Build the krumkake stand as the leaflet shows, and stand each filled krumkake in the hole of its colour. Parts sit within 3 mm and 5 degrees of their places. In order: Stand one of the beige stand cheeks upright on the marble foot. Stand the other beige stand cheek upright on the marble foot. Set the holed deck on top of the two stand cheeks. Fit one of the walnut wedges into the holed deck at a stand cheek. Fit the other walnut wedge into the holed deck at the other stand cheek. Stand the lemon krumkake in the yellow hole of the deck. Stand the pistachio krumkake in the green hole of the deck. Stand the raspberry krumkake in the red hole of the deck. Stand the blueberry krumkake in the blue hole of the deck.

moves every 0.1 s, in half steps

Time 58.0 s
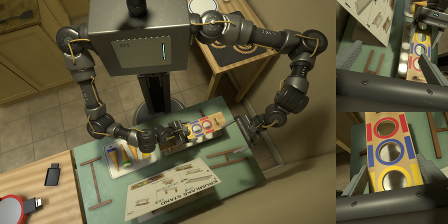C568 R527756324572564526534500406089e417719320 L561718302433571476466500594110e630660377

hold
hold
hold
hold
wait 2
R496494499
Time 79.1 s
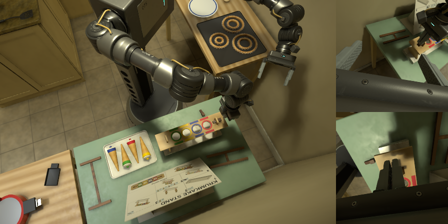C568 R567742340501600499531499405003e512647333 L616708367469550419406500535110e591663469

R473420525499520494540
R466430531499528494540
R466458531497532495540
R470484530497536495540
R477510524496538493535
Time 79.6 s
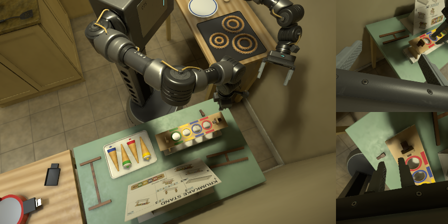C568 R559730347506600496504495400032e505637325 L616707367469550419406500535110e591663469

R479524522498538492500e496516493
R479532522498538492500
R478532520498538492500
R478534520496538491500
R478538520496538491500
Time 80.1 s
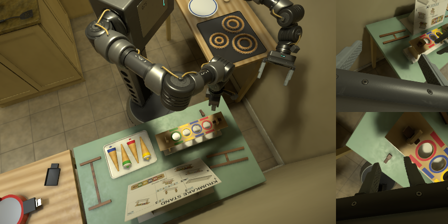C568 R553739353512599490469494405045e504643324 L616708367469550419406500535110e591663469

R481544517496538493500
R485552514496538493500
R486558512496538491500
R486562512498538490500
R488562509498538490500
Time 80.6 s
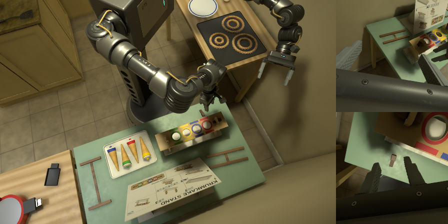C568 R550753356514597483438495421045e507655326 L616708367469550419406500535110e591663469

R486564510496538493500
R486562512496538493500
R486562512496538491500
R486560512496536491500e511548528
R488556509496534493500
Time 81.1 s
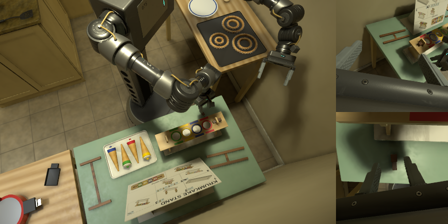C568 R546769359514596474416498446045e510669332 L616708367469550419406500535110e591663469

R491542506499526494500
R493526506499516496500
R497512503500508498500
hold
R500500500
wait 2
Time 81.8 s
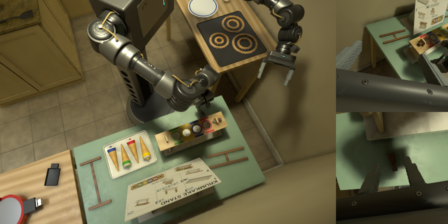C568 R545774360513595472410500456045e510675336 L616708367469550419406500535110e591663469

R501508498
R503520495
R502534493
R504542491
R504542491
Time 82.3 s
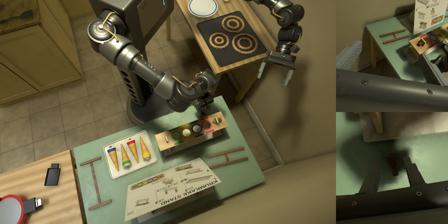C568 R546781358513595472410499456045e509679336 L616708367469550419406500535110e591663469

R504534491
R503524495
R501514498
hold
hold
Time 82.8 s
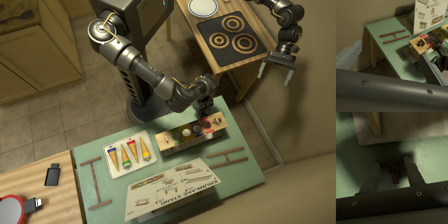C568 R547786357513595472410500456045e508683337 L616708367469550419406500535110e591663469

R500500500500500500460
R500500500500500500460
R500500500500500500460
hold
hold
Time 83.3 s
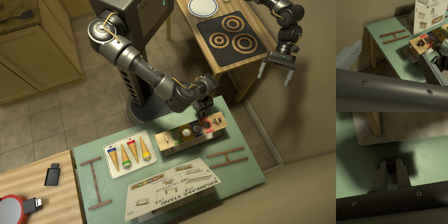C568 R547786357513595472410500456016e508683337 L616708367469550419406500535110e591663469

hold
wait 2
R498492500
R496480501500502500500
R489466497500508498500
R479458491500514498500
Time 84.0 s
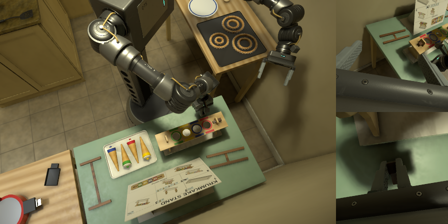C568 R545782356513595472409500459016e508680336 L616708367469550419406500535110e591663469

R463454484500524500500
R450454481500532502500e497462478
R441454479500536502500e504446483
R439456478500538502500e506436484
R437456478500538502500e505434486
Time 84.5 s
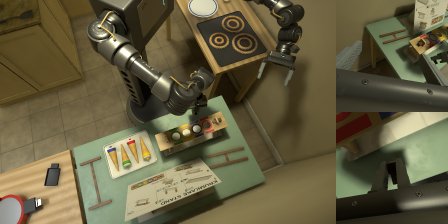C568 R532770351504595470401501487016e507669330 L616708367469550419406500535110e591663469

R437456478499540502500e498444482
R437454478498540500500e490452478
R437456478500540500500e489448480
R439456478500538502500e484450475
R439456478500538502500e476454469
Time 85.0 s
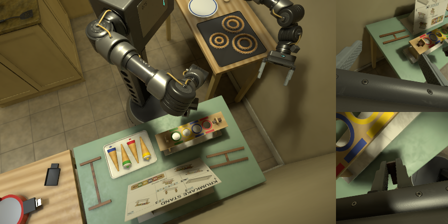C568 R516758346493595470402500522016e505655324 L616708367469550419406500535110e591663469

R437458476500538502500e474452471 Le500500502
R437460470500538500500e468450469
R435464462500538500500e455456459
R432464457500538502500
R431466453500538502500
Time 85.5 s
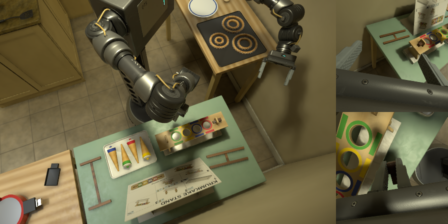C568 R499748337483595474416500554016e494644314 L616707367469550419406500535110e592663469

R430470451500538500500
R432468451500538500500
R433468452500540500500
R435470452500538500500
R439474451500538502500
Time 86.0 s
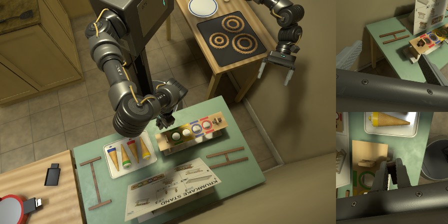C568 R482740324476595482439500579016e471638301 L616708367469550419406500535110e591663469

R452490446500536502500
R469510442500534500500
R492534442500530500500
R509550444498526500500
R519552458498518500500
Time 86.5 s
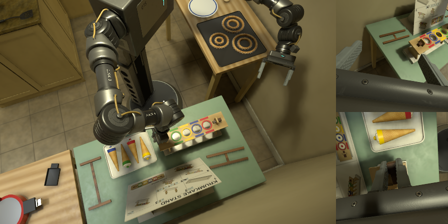C568 R477747309471595489464499593016e457641296 L616708367469550419406500535110e591663469

R521542478498510500500
R517528494
R509516502500502498500
hold
hold
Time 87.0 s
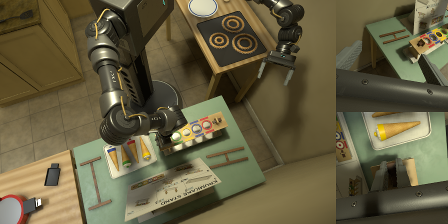C568 R480752308471595490467500594016e460646296 L616708367469550419406500535110e591663469

R500500500
R502500500
hold
hold
R500500502
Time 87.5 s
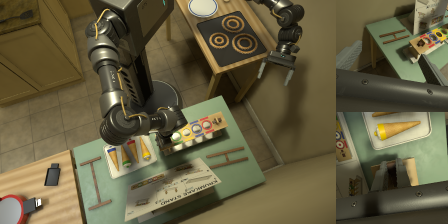C568 R481752308471595490467500594016e460646296 L616708367469550419406500535110e591663469

R502502501
R506502501
R508502500
R509500502
R507500502
